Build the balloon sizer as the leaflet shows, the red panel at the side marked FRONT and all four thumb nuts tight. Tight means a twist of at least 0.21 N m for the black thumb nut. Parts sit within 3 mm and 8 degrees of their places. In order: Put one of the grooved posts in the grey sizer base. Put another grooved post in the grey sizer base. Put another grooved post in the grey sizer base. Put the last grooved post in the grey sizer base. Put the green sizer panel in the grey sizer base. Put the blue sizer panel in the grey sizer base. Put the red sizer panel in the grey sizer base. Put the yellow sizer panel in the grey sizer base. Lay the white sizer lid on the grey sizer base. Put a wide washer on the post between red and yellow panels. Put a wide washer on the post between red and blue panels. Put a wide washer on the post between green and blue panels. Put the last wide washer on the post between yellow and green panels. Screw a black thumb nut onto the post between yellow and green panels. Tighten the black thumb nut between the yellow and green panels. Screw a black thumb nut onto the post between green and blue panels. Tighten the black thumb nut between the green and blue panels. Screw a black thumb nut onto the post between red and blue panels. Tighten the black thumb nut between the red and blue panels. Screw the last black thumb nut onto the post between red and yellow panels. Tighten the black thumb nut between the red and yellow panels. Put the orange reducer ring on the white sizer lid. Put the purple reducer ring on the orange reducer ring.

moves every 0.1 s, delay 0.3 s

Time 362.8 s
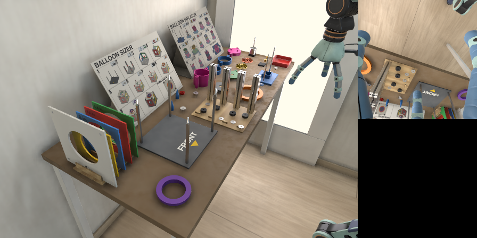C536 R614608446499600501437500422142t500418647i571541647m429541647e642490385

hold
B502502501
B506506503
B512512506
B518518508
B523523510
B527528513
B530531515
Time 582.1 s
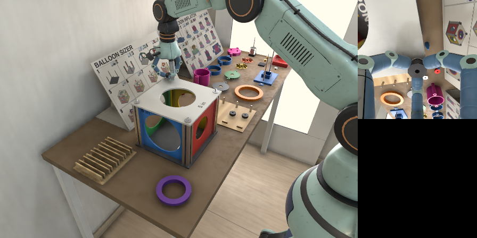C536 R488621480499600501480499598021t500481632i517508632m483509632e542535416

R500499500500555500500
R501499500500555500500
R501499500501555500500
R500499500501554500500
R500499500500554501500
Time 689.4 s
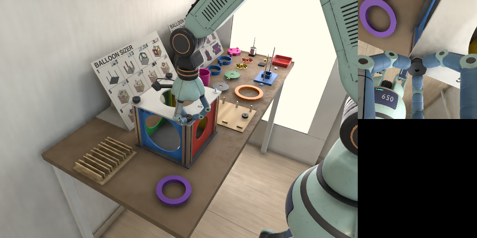C536 R504620411500600500555500583024t500480632i518507632m482510633e558498379

R533492534500486500500i502503501m498501500
R536497537500483500500
R538500537500482500500
R538502538500482499500
R537503538501482499500
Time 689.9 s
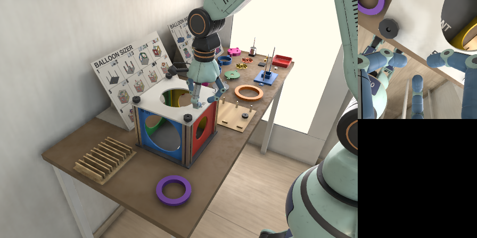C536 R517613425499600500539500592034t500475632i521512632m478513633e566495379

R537505538501482499500
R536508538501482500500
R535514537501481500500
R533521535501481499500
R530528532500481499500
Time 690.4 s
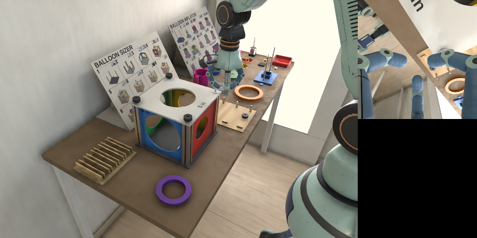C536 R540615448499600500502500600034t500475632i521512632m478513633e571497389

R527534529500481499500
R523539525501480500500
R521543522501479500500
R520544521501479500500
R520546520501480500500
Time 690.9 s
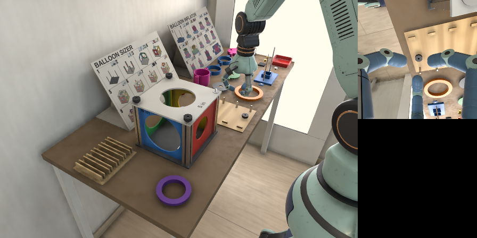C536 R555629464499600499469500595034t500475632i521512632m478513633e572504403

R518543519501483500500
R517539517501487500500
R513529513501493500500
R508519508
R504509504
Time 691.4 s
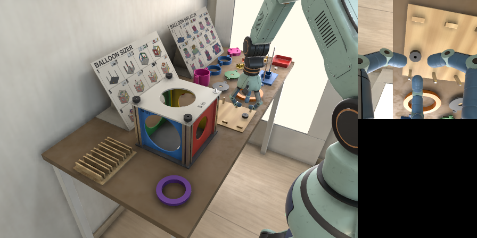C536 R567655476499600500436500577034t500475632i521512632m478513633e574522425

hold
hold
hold
R499503500
R499506500500499500500
